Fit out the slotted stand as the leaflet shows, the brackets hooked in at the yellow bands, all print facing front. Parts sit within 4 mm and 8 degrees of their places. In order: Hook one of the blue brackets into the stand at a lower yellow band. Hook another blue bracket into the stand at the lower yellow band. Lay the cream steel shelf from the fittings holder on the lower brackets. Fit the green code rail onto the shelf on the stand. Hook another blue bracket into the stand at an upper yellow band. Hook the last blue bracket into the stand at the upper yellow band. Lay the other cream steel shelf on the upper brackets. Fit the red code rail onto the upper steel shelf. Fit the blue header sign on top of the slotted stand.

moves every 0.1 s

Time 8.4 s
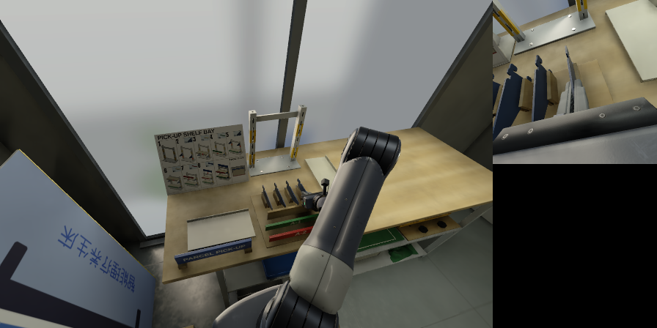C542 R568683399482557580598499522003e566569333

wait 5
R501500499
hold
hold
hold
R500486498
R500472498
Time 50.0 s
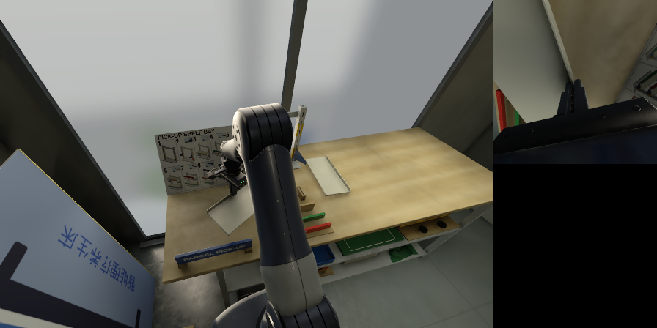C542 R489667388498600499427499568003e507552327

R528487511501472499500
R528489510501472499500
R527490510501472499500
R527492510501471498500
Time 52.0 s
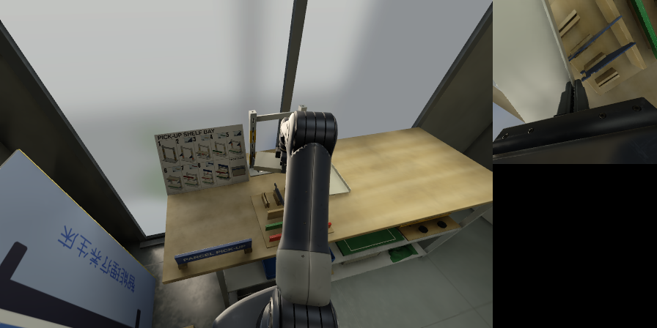C542 R545660413501600501487501401003e534561338

R517501514500473499500
R514502516500476499500
R510502519501481499500
R502502522501489500500
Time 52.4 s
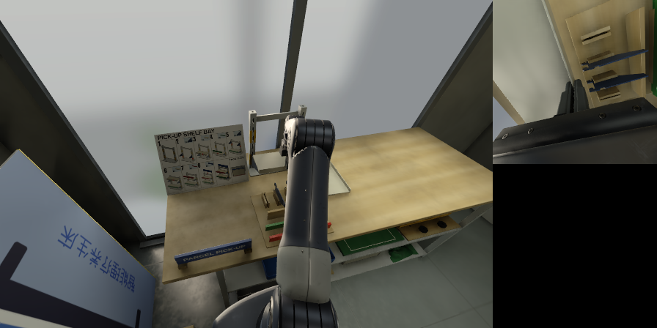C542 R550662421502600500520500402003e537568343

R497502522
R496501513
hold
hold
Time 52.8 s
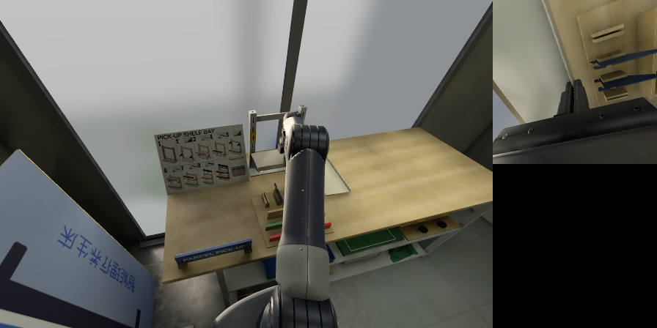C542 R549663426502600500522500402003e536574347

hold
R499501507
R498504513
R497508510501499501500
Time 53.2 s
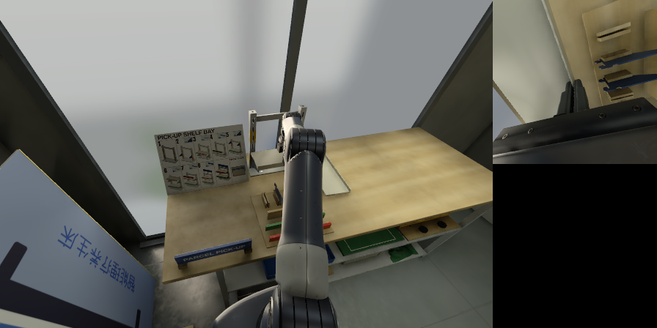C542 R548665429502600500522500402003e536578349

R499509504
R500509501502500500500
R500509500
R500505499
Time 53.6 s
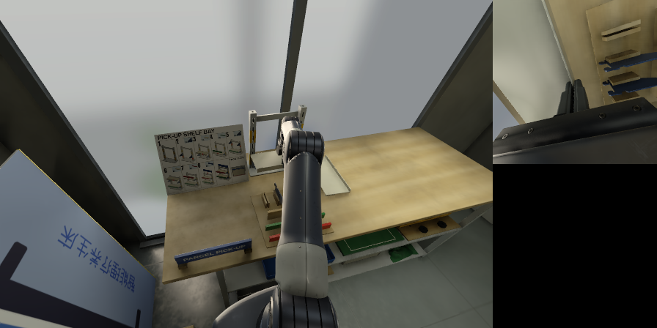C542 R548669430501600502522501403003e536581350

hold
hold
hold
R500499499500500500521
hold
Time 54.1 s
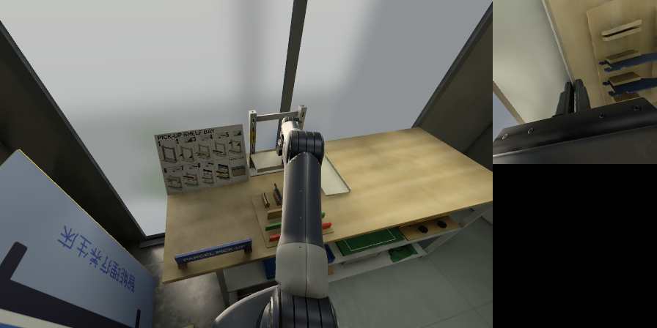C542 R548669430501600502522501402011e536581351

hold
hold
hold
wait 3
R500487499500500500514
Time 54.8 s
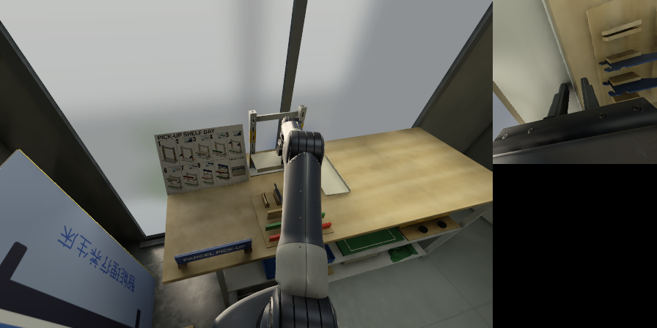C542 R548669430501600501522501402024e536581350

R500475498
R500476492500500500500
R501484482499500500500
R503491468498500501500
